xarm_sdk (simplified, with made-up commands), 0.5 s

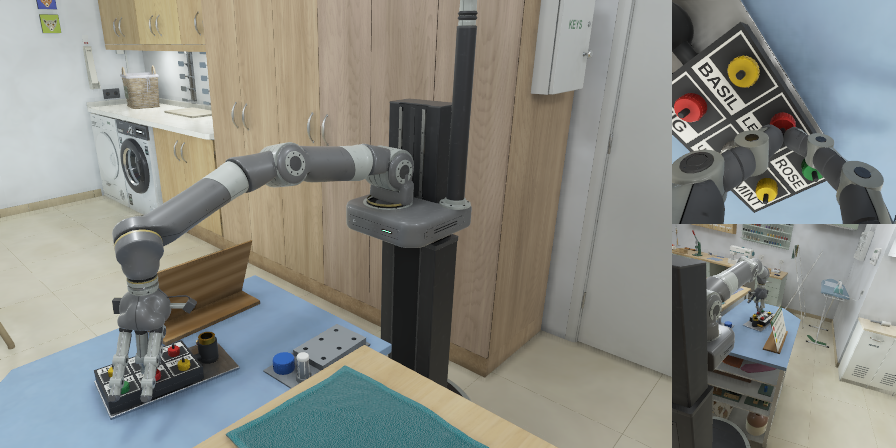R 835 19 83, 3 -2 -100, 68 73 0, 0, tips 0 -13 176, 30 125 157, 0 10 179, -30 125 157. Base. Camera 1181 979 737, -64 -69 -34, -73 68 -1
arm.set_servo_cartesian([835.0, 19.4, 82.8, 179.9, 2.2, 137.3])
arm.set_gripper_position(0)
arm.move_thumb(0.0, -13.2, 176.4)
arm.move_index(30.3, 124.9, 156.9)
arm.move_middle(0.0, 9.7, 179.1)
arm.move_ring(-30.3, 124.5, 157.2)
base.move(0.0, 0.0, 0.0)

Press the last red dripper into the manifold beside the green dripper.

arm.set_servo_cartesian([833.1, 18.9, 61.9, 179.8, 2.2, 137.2])
arm.move_thumb(0.0, -9.8, 174.2)
arm.move_index(30.3, 118.6, 161.9)
arm.move_middle(0.0, 0.7, 175.1)
arm.move_ring(-30.3, 118.8, 161.7)
